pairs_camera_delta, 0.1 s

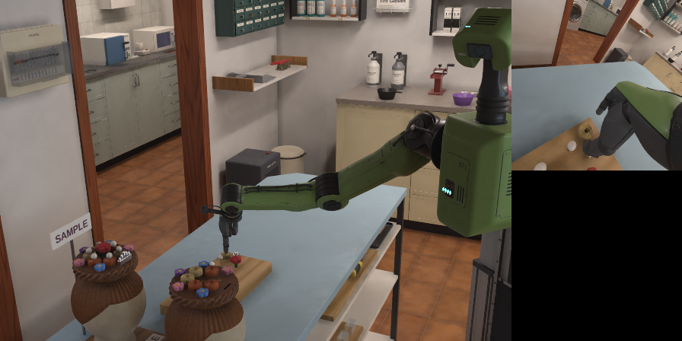R -94 229 1922, -3 94 33, -7 -33 94, 35, tips 15 12 124, 15 81 125, 6 44 74, -10 40 66. Base. Camera 1734, -3 -94 -33

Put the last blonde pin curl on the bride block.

position x=+0 y=+3 z=+1 rotation rx=-0.1 ry=-0.5 rz=-0.2 grip=-1 thumb thumb_x=+0 thumb_y=+3 thumb_z=+0 index index_x=+0 index_y=-3 index_z=+0 middle middle_x=+0 middle_y=+0 middle_z=+0 ring ring_x=+0 ring_y=+0 ring_z=+0 | base forward=+0 left=+0 turn_left=+0.0
